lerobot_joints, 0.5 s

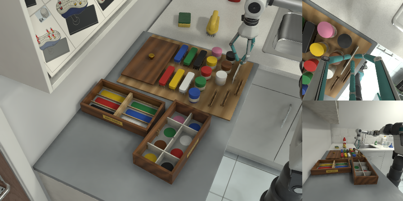R joints 111 116 -106 113 -97 95 7, 252 -545 71, 0 0 -100, -99 15 0, 14, tips 0 -13 200, 12 7 200, -12 7 199. Torso joints 415. Base. Camera 301 682 1087, 20 -64 -74, -96 -29 0
{"j1.pos": 110.9, "j2.pos": 115.8, "j3.pos": -106.3, "j4.pos": 113.0, "j5.pos": -97.4, "j6.pos": 95.1, "j7.pos": 6.6, "grip.pos": 8, "thumb_x.pos": 0.0, "thumb_y.pos": -13.4, "thumb_z.pos": 199.5, "index_x.pos": 11.9, "index_y.pos": 6.5, "index_z.pos": 199.7, "middle_x.pos": -12.2, "middle_y.pos": 6.6, "middle_z.pos": 199.3, "t1.pos": 415.0, "forward.pos": 0.0, "left.pos": 0.0, "turn_left.pos": 0.0}

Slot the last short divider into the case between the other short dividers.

{"j1.pos": 110.2, "j2.pos": 116.0, "j3.pos": -108.7, "j4.pos": 112.8, "j5.pos": -98.3, "j6.pos": 92.1, "j7.pos": 6.5, "grip.pos": 9, "thumb_x.pos": 0.0, "thumb_y.pos": -14.1, "thumb_z.pos": 199.6, "index_x.pos": 12.2, "index_y.pos": 6.6, "index_z.pos": 199.8, "middle_x.pos": -13.0, "middle_y.pos": 6.8, "middle_z.pos": 199.4, "t1.pos": 414.8, "forward.pos": 0.1, "left.pos": -0.2, "turn_left.pos": 0.0}
